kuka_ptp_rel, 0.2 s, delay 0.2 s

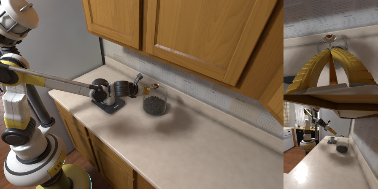R joints -23 19 113 48 53 118, 611 411 246, 32 78 -53, 93 -38 0, 1. Torso joints 79. Camera 758 -355 859, -18 75 -64, 97 25 2

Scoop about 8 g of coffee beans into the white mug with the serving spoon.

PTP_REL {A1 -2.28, A2 3.55, A3 -2.23, A4 -6.99, A5 1.79, A6 5.63}
GRIP(0.0)
